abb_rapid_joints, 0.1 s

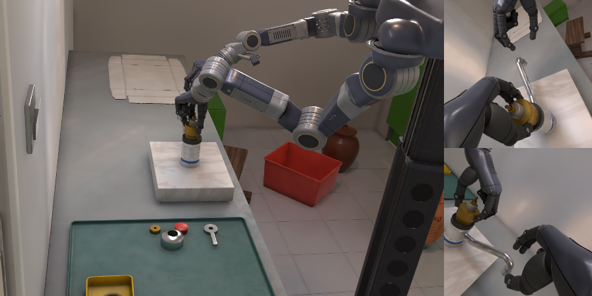R joints 69 74 -103 95 92 -23 -23, 548 -210 208, 27 21 -94, 74 58 34, 46, tips 15 16 124, 24 77 126, 6 78 126, -10 40 67, -22 40 59. L joints -47 43 44 79 0 -87 -51, 537 -36 176, 1 0 -100, -56 83 -1, 40, tips 19 -19 124, 24 -76 126, 5 -74 125, -10 -43 56, -22 -42 50. Torso joints 694. Base. Camera 375 1434 884, 4 -89 -46, -99 -11 11
T_ROB_R: MoveAbsJ [69.3,74.0,-102.8,94.6,91.8,-23.4,-22.6], vmax, fine, tool0;
T_ROB_R: g_MoveTo 45.9;
T_ROB_R: Set_thumb [15.3,16.4,124.4];
T_ROB_R: Set_index [23.6,77.0,125.6];
T_ROB_R: Set_middle [6.2,77.5,125.5];
T_ROB_R: Set_ring [-9.7,40.2,66.5];
T_ROB_R: Set_little [-21.7,39.6,59.4];
T_ROB_L: MoveAbsJ [-46.5,43.3,44.1,78.5,-0.4,-86.6,-51.4], vmax, fine, tool0;
T_ROB_L: g_MoveTo 40.4;
T_ROB_L: Set_thumb [19.4,-19.3,124.4];
T_ROB_L: Set_index [24.4,-75.7,125.8];
T_ROB_L: Set_middle [4.8,-73.7,125.2];
T_ROB_L: Set_ring [-10.3,-42.9,56.1];
T_ROB_L: Set_little [-22.1,-41.8,50.5];
Set_torso [694.4];
Set_base [0.0,0.0,0.0];

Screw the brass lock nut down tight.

T_ROB_R: MoveAbsJ [69.4,74.0,-102.9,94.7,91.8,-23.4,-22.6], vmax, fine, tool0;
T_ROB_R: g_MoveTo 46.0;
T_ROB_R: Set_thumb [15.3,16.2,124.4];
T_ROB_R: Set_index [24.1,76.8,125.6];
T_ROB_R: Set_middle [6.2,77.9,125.9];
T_ROB_R: Set_ring [-9.8,40.9,66.0];
T_ROB_R: Set_little [-21.5,39.6,59.5];
T_ROB_L: MoveAbsJ [-46.1,43.6,43.9,78.1,-0.1,-87.3,-52.3], vmax, fine, tool0;
T_ROB_L: g_MoveTo 24.3;
T_ROB_L: Set_thumb [7.4,-44.3,117.4];
T_ROB_L: Set_index [23.4,-61.7,122.8];
T_ROB_L: Set_middle [5.8,-62.7,122.2];
T_ROB_L: Set_ring [-10.7,-42.3,55.9];
T_ROB_L: Set_little [-21.5,-41.0,50.9];
Set_base [0.1,-0.1,0.0];
